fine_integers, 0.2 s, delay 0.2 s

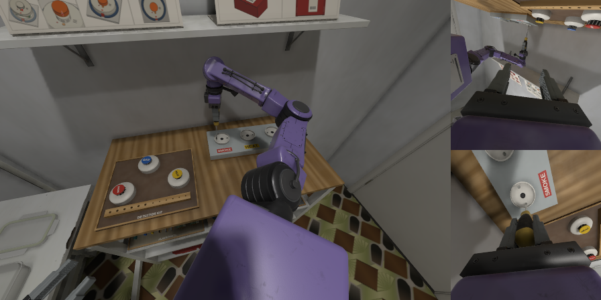R 401 -578 210, 0 0 -100, -42 91 0, 30. L 396 81 194, 0 -100 -6, 100 0 -1, 60. Base. Head -62 49. Camera 86 -69 648, 30 -58 -76, -89 -46 0
40091,-57849,20960,-6830,30658,-24,2998,39607,8094,19364,12457,12566,-11831,6039,0,0,0,-10906,8561

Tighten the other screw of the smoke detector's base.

40110,-57360,20832,8043,30401,33,2047,39601,8091,19372,12455,12566,-11833,6039,0,4,0,-10904,8562
